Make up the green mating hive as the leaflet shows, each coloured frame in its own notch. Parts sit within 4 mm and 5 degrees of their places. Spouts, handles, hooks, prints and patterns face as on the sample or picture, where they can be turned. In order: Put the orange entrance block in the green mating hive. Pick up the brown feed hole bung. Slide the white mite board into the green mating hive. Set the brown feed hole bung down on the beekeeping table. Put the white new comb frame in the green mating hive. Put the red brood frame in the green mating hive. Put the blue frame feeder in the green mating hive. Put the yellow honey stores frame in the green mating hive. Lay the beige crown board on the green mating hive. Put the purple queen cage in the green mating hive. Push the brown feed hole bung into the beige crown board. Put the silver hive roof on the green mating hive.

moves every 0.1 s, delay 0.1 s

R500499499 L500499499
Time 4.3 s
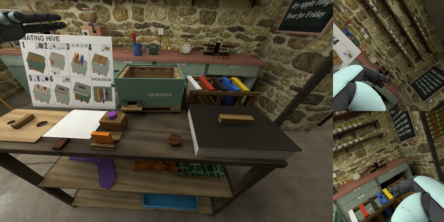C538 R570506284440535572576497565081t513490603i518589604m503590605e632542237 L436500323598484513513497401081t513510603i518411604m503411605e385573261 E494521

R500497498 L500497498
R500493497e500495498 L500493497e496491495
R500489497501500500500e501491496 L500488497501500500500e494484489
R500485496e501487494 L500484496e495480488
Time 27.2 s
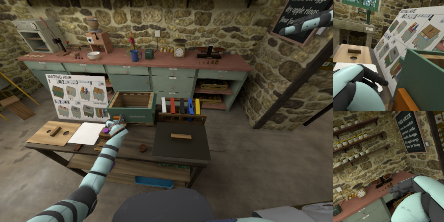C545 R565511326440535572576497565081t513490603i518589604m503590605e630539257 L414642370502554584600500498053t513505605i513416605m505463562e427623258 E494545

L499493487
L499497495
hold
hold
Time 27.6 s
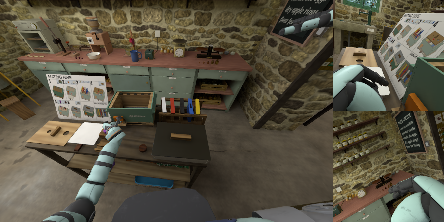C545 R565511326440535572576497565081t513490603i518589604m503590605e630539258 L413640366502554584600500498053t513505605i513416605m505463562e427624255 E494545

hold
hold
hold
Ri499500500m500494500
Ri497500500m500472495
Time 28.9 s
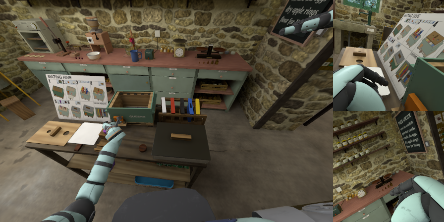C545 R565511326440535572576497565060t513490603i513588604m505536565e630539257 L413640366502554584600500498053t513505605i513416605m505463562e427624255 E494545

L497486492e496501495
L495476486e498503491
L494468480e499504487
R499498498 L493461476e493502488
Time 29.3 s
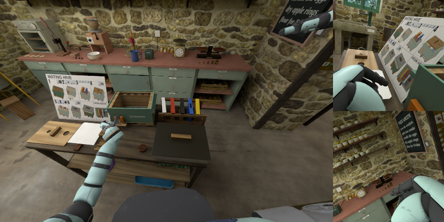C545 R565512326440535572576497565060t513489603i513588604m505536563e630540257 L412634362502554584600500498053t513505605i513416605m505463562e426625252 E494545

L492458475e486500490
L492460476e487499493
L493465479e489499496
L495473485e492499499
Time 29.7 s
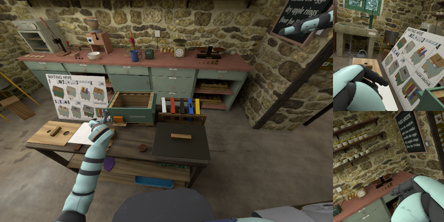C545 R565512326440535572576497565060t513489603i513588604m505536563e630540258 L409615351502554584600500498053t513505605i513416605m505463562e421625248 E494545

L496483491
L497491495
hold
hold
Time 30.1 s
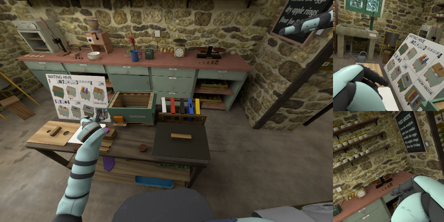C545 R565511326440535572576497565060t513489603i513588604m505536563e630540257 L408609347502554584600500498053t513505605i513416605m505463562e420625247 E494545

hold
hold
hold
L500499500
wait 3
R499499499
R498501502498499503500
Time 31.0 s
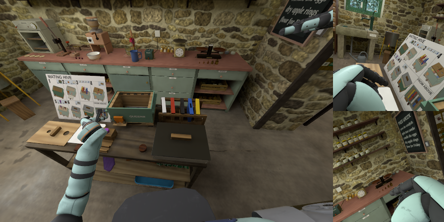C545 R565511326440535572576497565060t513489603i513588604m505536563e630540257 L408609347502554584600500498053t513505605i513416605m505463562e420625248 E494545

R497506507496496508500
R496512513494494513500
R495517518491492519500
R492522522488489525500
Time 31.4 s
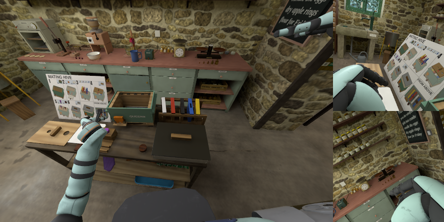C545 R564516331430530565570513570060t513489603i513588604m505536563e631545260 L408609347502554584600500498053t513505605i513416605m505463562e420625248 E494545

R486526525485487531500
R480529528482486538500e496537518
R475531530479486544500e492539520
R469532531475486550500e488542522
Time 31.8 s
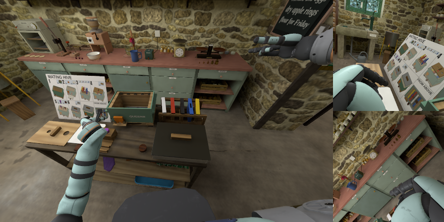C545 R556527342410501544535560571060t513489603i513588604m505536563e628561268 L408609347502554584600500498053t513505605i513416605m505463562e420625248 E494545

R463534532471487554500e482544526
R457536535466488557500e476546528
R451541536460490558500e470543530
R445549536455492556500e464540530
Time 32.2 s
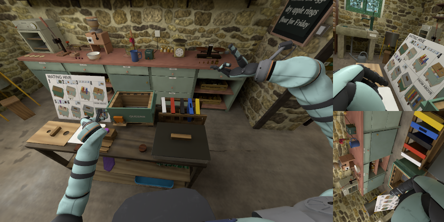C545 R540542357426447541458585533060t513489603i513588604m505536563e618580280 L408609347502554584600500498053t513505605i513416605m505463562e420625248 E494545

R437560533451495552500e458538530
R428571526448497545500e454533529
R420582514447499537500
R416591500446501529500
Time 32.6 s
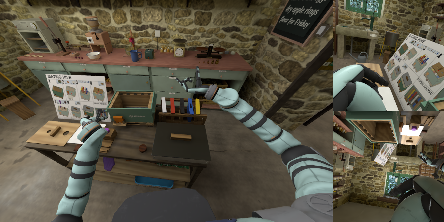C545 R512570372464451580408533479060t513489603i513588604m505536563e597596292 L408609347502554584600500498053t513505605i513416605m505463562e420625247 E494545

R417594484448502520500
R423595469453504511500
R434591457459505503500e452506515
R447582450465505498500e456499515
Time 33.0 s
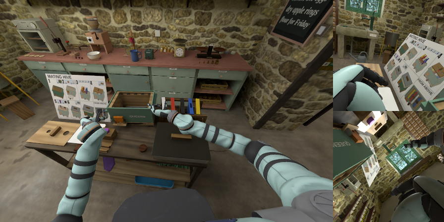C545 R478614364476511596403489477060t513489603i513588604m505536563e575603299 L409609347502554584600500498053t513505605i513416605m505463562e421625247 E494545

R461572450471506494500e460498511
R474560454478506491500e464498508
R484548460484505491500e470497506
R492536468489504492500e476497504
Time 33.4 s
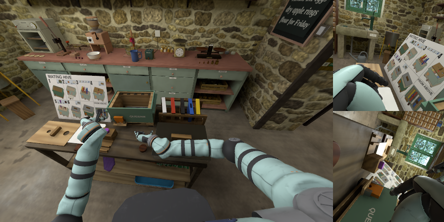C545 R462646343488549587401491491060t513489603i513588604m505536563e559603302 L409609347502554584600500498053t513505605i513416605m505463562e421625247 E494545

R497525477493503493500e482497503
R499515485496502495500e488497502
R500506492
R500500497499500499500
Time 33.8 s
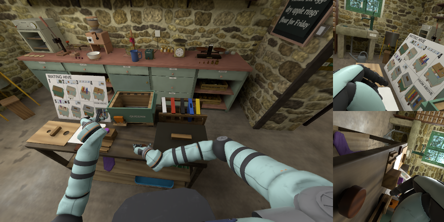C545 R461657334496557582400500495060t513489603i513588604m505536563e554602302 L409609347502554584600500498053t513505605i513416605m505463562e421625247 E494545

hold
R501498500
hold
hold
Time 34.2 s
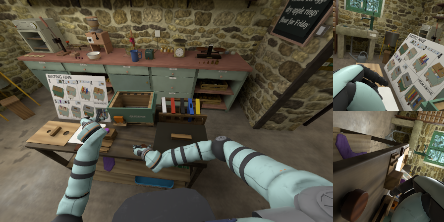C545 R461657334496557582400500495060t513489603i513588604m505536563e554602302 L409609347502554584600500498053t513505605i513416605m505463562e421625247 E494545

hold
R502497499
hold
hold
hold
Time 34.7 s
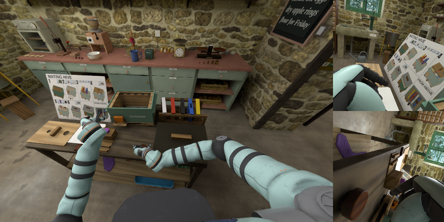C545 R461657334496557582400500495060t513489603i513588604m505536563e554602303 L409609347502554584600500498053t513505605i513416605m505463562e421625247 E494545

R500498498t500505501i500495501
Rt500510501
Rt500508501i500495501
Rt500505500i500499499
Ri500501499
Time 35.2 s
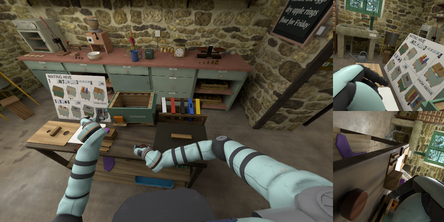C545 R461656334496557582400500495047t513498605i513579607m505536563e554602303 L409609347502554584600500498053t513505605i513416605m505463562e421625247 E494545

Ri500503498
Ri500503498
Ri500503498
R501499499t500501500i500506498
R501504500t500510501i500499500m500500498
R501511501t499500500i500506498m500500499
R501518502t500498500i500503498
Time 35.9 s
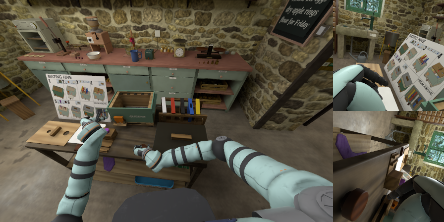C545 R461658334496557582400500495041t513503605i513576607m505536562e553603302 L409609347502554584600500498053t513505605i513416605m505463562e421625247 E494545

R500522502i500505498m500500501
R500518501i500503498
R501512500i500503498
R501505499i500503498
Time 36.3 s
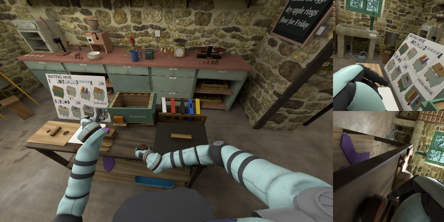C545 R461667335496557582400500495045t513500605i513577607m505536562e551607298 L409609347502554584600500498053t513505605i513416605m505463562e421625247 E494545

Rt500505500
Rt500520500i500488501m500500498
Rt501533497i501473499m500500497
R501499499500501501500t500498500i500509498m500501500
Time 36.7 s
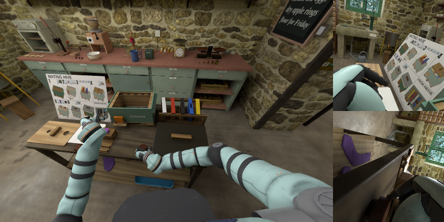C545 R461668335496557582400500495031t513510605i513569608m505536562e551607298 L409609347502554584600500498053t513505605i513416605m505463562e421625247 E494545

Rt500499499i500513498m500500501
R501498499500500500500t501508499i500505500m500500499
Rt501518497i500490500m500500497
Rt501519497i500485500
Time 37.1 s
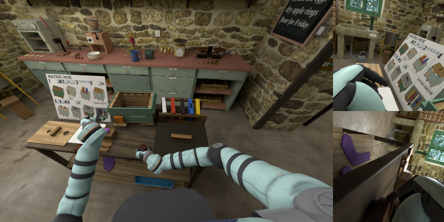C545 R461668335497557582400500496032t513511605i513575608m505536561e551607298 L409609347502554584600500498053t513505605i513416605m505463562e421625247 E494545

Rt500501500i500509498m500500502
Rt500507499i500501500m500500502
Rt501514497i501490501m500500499
Rt501516496i501484501
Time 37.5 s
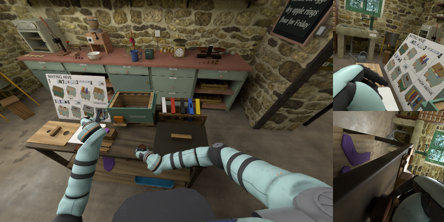C545 R461668335497557582400500496027t513518604i513577607m505536561e551607298 L409609347502554584600500498053t513505605i513416605m505463562e421625247 E494545

Rt501516496i501483500m500500497
Rm500500497
hold
Rt501516496m500500497
Ri501483499
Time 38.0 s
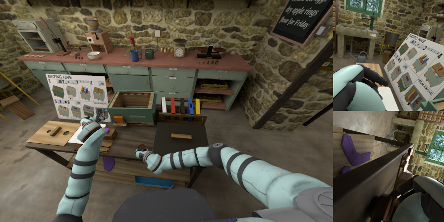C545 R461668335496557582400500496023t513521604i513575607m505537556e551607298 L409609347502554584600500498053t513505605i513416605m505463562e421625247 E494545

R500495500
R500489500m500501498e501494506
R501483499e504491509
R501479499
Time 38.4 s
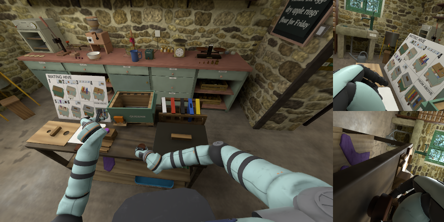C545 R461664335496557582400500496024t513521604i513575606m505538553e552605300 L409609347502554584600500498053t513505605i513416605m505463562e421625247 E494545

R501482499
R501487499
R501493499
hold
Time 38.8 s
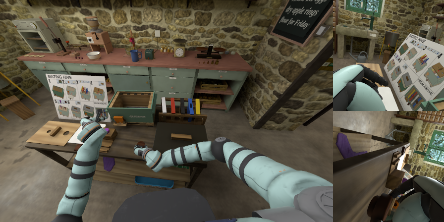C545 R461659335496558582400500496024t513521604i513575606m505538553e553603302 L409609347502554584600500498053t513505605i513416605m505463562e421625247 E494545

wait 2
Li500499500
Lt500502499i500497499
Lt500504499i500496499
Lt500505499i500496499
hold
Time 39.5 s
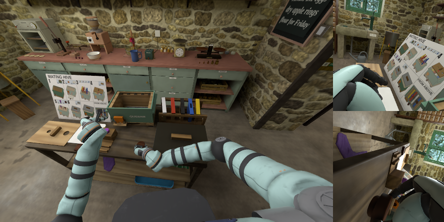C545 R461659335497557582400500496024t513521604i513575606m505538553e553603302 L409609347502554584600500498058t513509604i513413605m505463562e421625247 E494545

hold
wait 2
R501490500t502517495i500483500 L496503498498500500500t500498501i500503501
R501481500 L490509496494500500500t500492501i500508499
R504470500 L482516494490501501500t500490498i500512493
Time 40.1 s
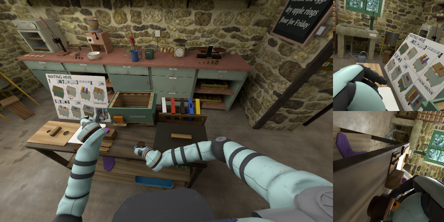C545 R461656335496558582400500496024t513521604i513576606m505538553e554602303 L407611347502556583600500498059t513510604i513414605m505463562e420625247 E494545

R509459500e514482515 L475523493486501501500t500488494i500512489e485497496
R518456501e522477516 L471528491483501501500i500510488
R527457503e530477514 L469529491482501502500i500508492
R536462505e537477510 L468530491482501502500t497502492i500503496
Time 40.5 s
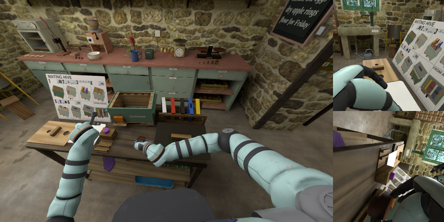C545 R467639336496558582400500496023t514521604i512576606m505538553e565592309 L395623343502573568600500496032t516491604i513431594m505463562e413623245 E494545

R543470506e542477505 L469530491482501501500i500502499
R548477506e546476500 L470529491481501501500t499501488
R551483506e548477494 L469530491481501501500t499499493
R552486507e548475490 L468531491482502501500t499497495
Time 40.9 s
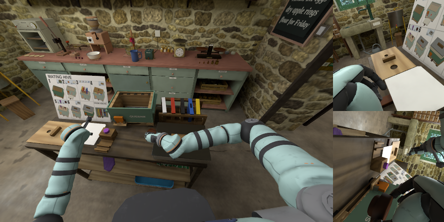C545 R486628338496558582400500496023t514521604i512576606m505538553e584582310 L381638339502590544600501494032t513493594i513434591m505463562e406620246 E494545

R552487507 L468530492482502502500t500496497
R551487506t500515496 L468531491482501502500t500498500i500502500
R551487506 L469531492482501501500t500494500i501507498m500500498
R552487507 L471529493483501501500t500498500i500501500m500501500
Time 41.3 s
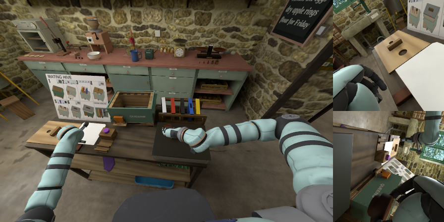C545 R508622342496558582400499496023t514521604i512576606m505538553e605570302 L366653334501598517600500492028t513489591i513435591m505463562e400615251 E494545

R552487507 L474526493485501502500i499498500
R551487506t501517495i502481499e531469470 L480518494489501502500i499496501m500500501
R550486506e527468469 L487511495493501501500
R551486506 L493505497497500500500i500499500
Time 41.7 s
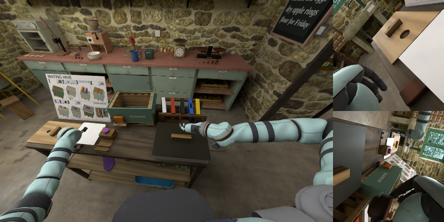C545 R531616345496557582400500496023t513521604i513576606m505538553e620556288 L356664331500600497600500490025t513487591i513435591m505464562e397610258 E494545

R550487506
R547488506
R543489505
R532491504
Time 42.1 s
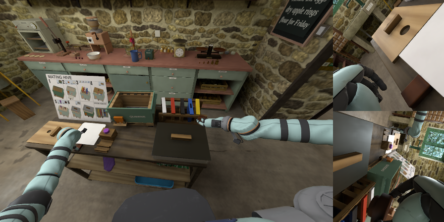C545 R552611348496558582400500496023t513521604i513576606m505538553e627548273 L354665331500600495600500490026t513487591i513434591m505463562e397610259 E494545

R520494502
R509496501
hold
hold
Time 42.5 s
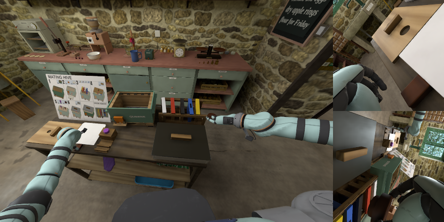C545 R560609350496558582400500496023t513521604i513576606m505538553e628547270 L354665331500600495600500490026t513487591i513434591m505463562e397610259 E494545

hold
hold
hold
hold
R499499498 L501498499
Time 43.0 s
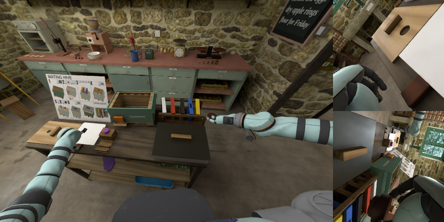C545 R560609349496558582400500496023t513521604i513576606m505538553e628547270 L355665331500600495600500490026t513487591i513434591m505463562e397610259 E494545

hold
hold
hold
L500501503
L501504508
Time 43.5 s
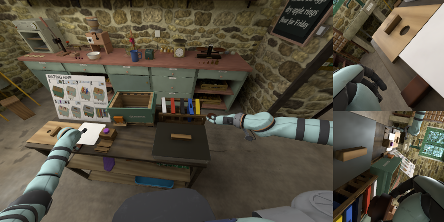C545 R560610349496558582400500496023t513521604i513576606m505538553e628547270 L355665331500600495600500490026t513487591i513434591m505463562e397610260 E494545

L501508515499500501500
L501511521
L502513519
L502512514
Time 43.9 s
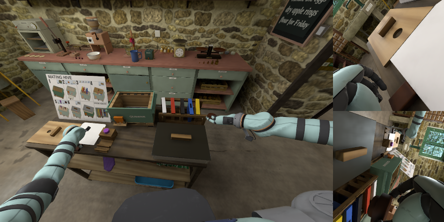C545 R560610349497558582400500496023t513521604i513576606m505538553e628547270 L355670339499600494600500490026t513487591i513434591m505463562e401605271 E494545

Rt502517495 L501510507
L500507501
L500503498
L500500498
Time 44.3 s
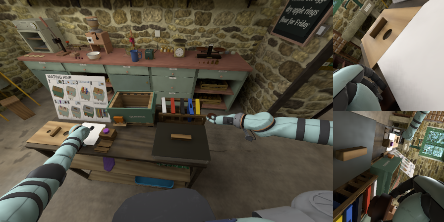C545 R560610349496558582400500496023t513521604i513576606m505538553e628547269 L355675342499600494600501490026t513487591i513434591m505463562e403602276 E494545

hold
hold
Lt500497499i500503500
Lt501495499i501505500
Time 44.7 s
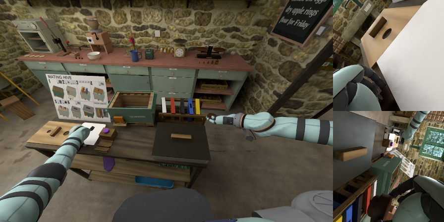C545 R560610349496558582400500496023t513521604i513576606m505538553e628547269 L356675342499600494600501490025t513487591i513435591m505463562e403602276 E494545

hold
Li501505500
Lt500499500i500505500
Lt500499500i500505500
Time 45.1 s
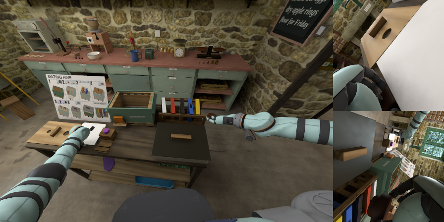C545 R560610349496557582400500496023t513521604i513576606m505538553e628547269 L356675342499600494600500490018t514482590i514441591m505463562e403602276 E494545

Lt500498500i500505500
Li500502499
Lt500492498i501507497m500500498
Lt501487496i502512494m500500497
Lt501486495i503514493
Lt501484495i503516493m500500497
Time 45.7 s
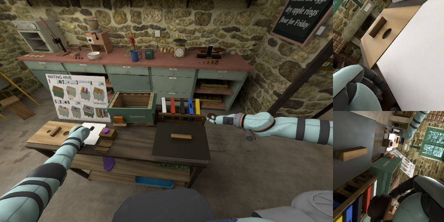C545 R560610349496557582400500496023t513521604i513576606m505538553e628547269 L356675342499600494600500490015t514481590i514443591m506463560e403602276 E494545

hold
Lm500500497
Lt502484494i503516492
hold
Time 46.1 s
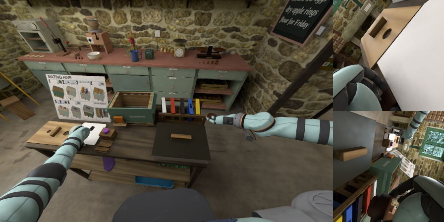C545 R560610349496557582400500496023t513521604i513576606m505538553e628547269 L355675342499600494600500490015t514481591i515443592m506463557e403602276 E494545

L500499499502500500500m500500498
L500499499505501499500
L500499498509501499500
L499499497513500499500m500500498
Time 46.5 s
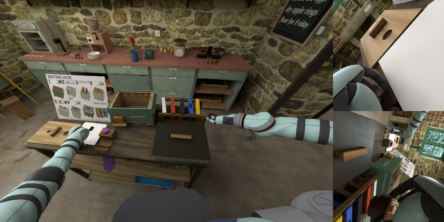C545 R560610349496558582400500496023t513521604i513576606m505538553e628547269 L356675342500600502599500490015t515480591i517443592m506463555e401605271 E494545

L499499497516500498500
Rt503518495i500481500 L499499497517500498500
L500499498517500498500e491509474
L500499498517500498500
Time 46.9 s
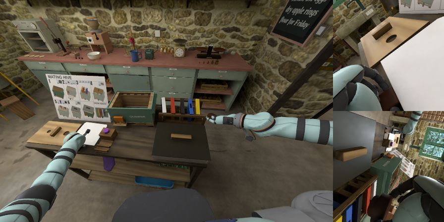C545 R560609349496557582400500496023t515522604i512576606m505538553e628547270 L356674342502597526599500490015t514480591i517443592m506463553e398610260 E494545

L499500498517500498500
L500500498517500498500
Rt500517495 L500500497516500498500
L500501498514500498500
